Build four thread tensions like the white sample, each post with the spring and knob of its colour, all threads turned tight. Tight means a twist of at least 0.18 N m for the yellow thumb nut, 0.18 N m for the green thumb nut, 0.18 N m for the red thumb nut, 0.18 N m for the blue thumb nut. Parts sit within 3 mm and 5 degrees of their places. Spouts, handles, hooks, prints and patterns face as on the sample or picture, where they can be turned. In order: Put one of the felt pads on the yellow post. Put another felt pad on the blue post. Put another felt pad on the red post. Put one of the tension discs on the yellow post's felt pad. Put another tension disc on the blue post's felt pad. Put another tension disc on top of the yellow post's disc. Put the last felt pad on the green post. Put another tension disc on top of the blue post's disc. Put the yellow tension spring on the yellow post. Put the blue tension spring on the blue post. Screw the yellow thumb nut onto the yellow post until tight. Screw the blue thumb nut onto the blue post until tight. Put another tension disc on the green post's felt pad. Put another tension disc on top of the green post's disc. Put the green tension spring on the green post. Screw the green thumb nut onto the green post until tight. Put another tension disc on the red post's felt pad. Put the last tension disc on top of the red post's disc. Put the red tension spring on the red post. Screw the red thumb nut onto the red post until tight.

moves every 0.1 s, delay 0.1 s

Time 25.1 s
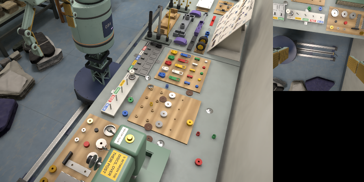C550 R428615405500600500459500409176e428456497

hold
B500505500
B500515500
B500525500
B500527500
B500517500
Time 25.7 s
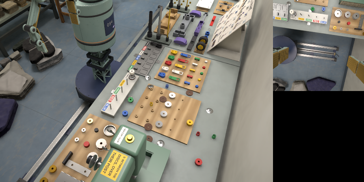C550 R431615411500600500459500409176e430457501

hold
hold
hold
hold
hold
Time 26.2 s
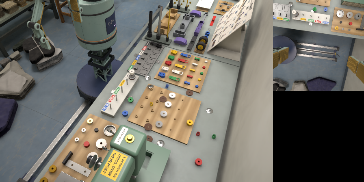C550 R432615413500600500459500409176e432456506

hold
R511502500500498500460
R524505500500495500460
R540513501500491500460
R550520501500488500460
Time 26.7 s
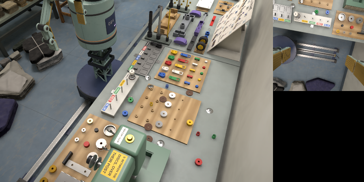C550 R442618414500600500466500406153e436457504

R556526501500485500460
R555528501500484499460
R554530501500483498460
R555532501500481498460
R554532501500480498460
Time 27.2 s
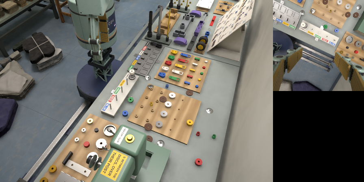C550 R468631414498600500492500400098e448462496

R553532501500480498460
R553533501499480497468
R553534501500479497500
R552533501500478498500
R553534500499479498500
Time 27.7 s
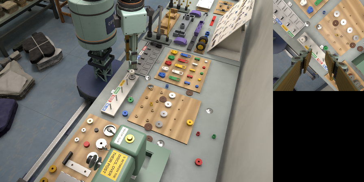C550 R497649415498600501531501405045e467472485

R553534501499479497500
R552533501500479497500
R553533501500479498500
R554533501499480498500
R554533501499481498500
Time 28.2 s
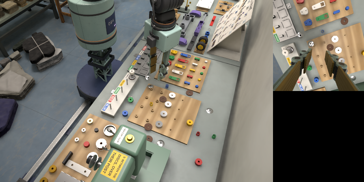C550 R526667416498600501565502424045e488486476

R553533500500481497500
R554532500500482497500
R554531501499484497500
R551529501499487498500
R544525500499489498500
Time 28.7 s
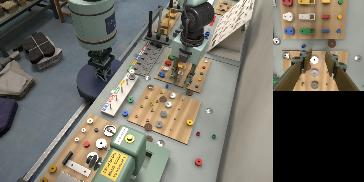C550 R557685417498600501587502451045e514507471

R533519499499492497500
R521513500499495497500
R510507500
R503503499
hold
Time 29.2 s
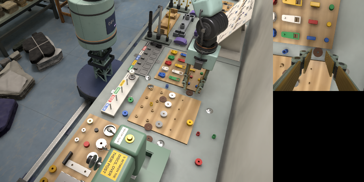C550 R568692417499600500591501458045e521513471

hold
R499507500
R498514501
R498516501
R499511500
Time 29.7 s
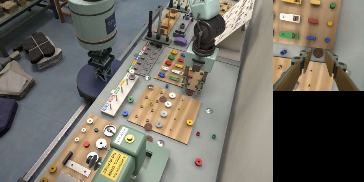C550 R567697417500600500591500458045e522516469

R500507500
R500506500
hold
hold
R500501500500500500482
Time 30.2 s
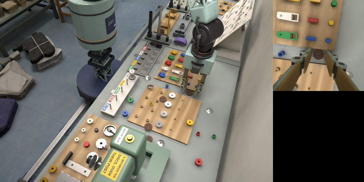C550 R567698417500600500591500458045e522517468

hold
hold
hold
hold
hold
R499491500500500500504
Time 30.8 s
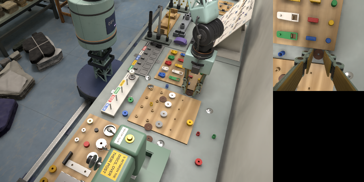C550 R567698417500600500591500458034e522517468

R495482501
R479479503
R462484504
R448486506
R441485507
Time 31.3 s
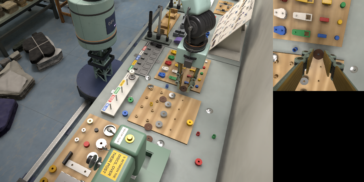C550 R556690419501600499591499458034e515509470

R438486507
R438487507
R438488508
R438487508
R438488507
